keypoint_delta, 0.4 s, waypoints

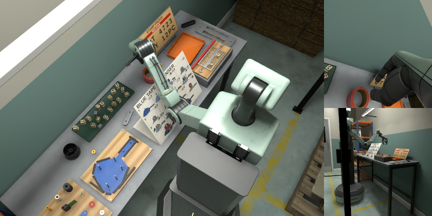R -143 1195 986, 13 98 12, -48 -4 88, 11, tips 19 35 148, 21 78 150, 8 52 89, -13 48 80. Base. Camera 2296, -2 87 50, 100 2 0

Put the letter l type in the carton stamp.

R385532393512493543502493523t500500500i500500500m500500500r500500500 B500500500
